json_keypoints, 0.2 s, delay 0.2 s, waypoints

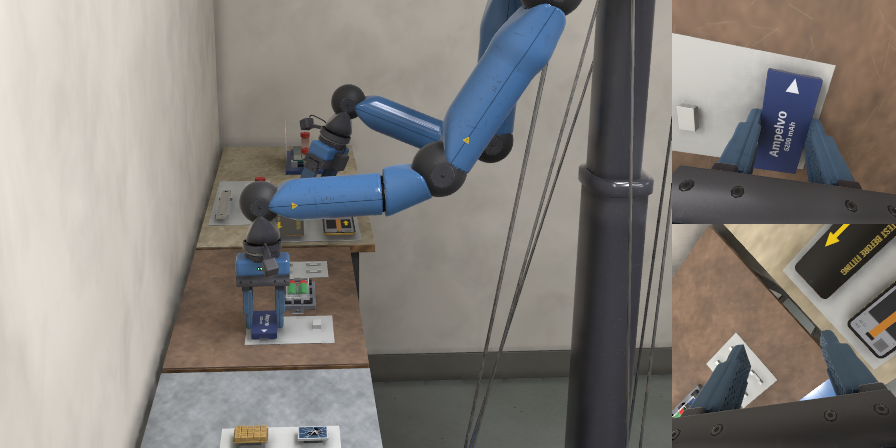R 481 -250 130, 37 -4 -93, -54 -82 -18, 73. L 576 210 22, 0 0 -100, 100 0 0, 45. Base. Camera 510 1962 751, -4 -95 -30, -100 4 -1
{"right": {"points": [436.1, -245.4, 241.1, 505.7, -211.3, 138.4, 455.8, -288.3, 121.3]}, "left": {"points": [576.3, 209.0, 141.9, 608.4, 209.5, 21.8, 543.3, 209.5, 22.0]}, "base": [0.0, 0.0, 0.000]}

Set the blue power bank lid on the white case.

{"right": {"points": [436.1, -245.9, 241.3, 505.6, -211.5, 138.5, 456.2, -288.8, 121.6]}, "left": {"points": [576.2, 210.6, 156.9, 603.6, 209.5, 36.8, 548.2, 209.5, 37.0]}, "base": [-0.7, -0.5, 0.000]}
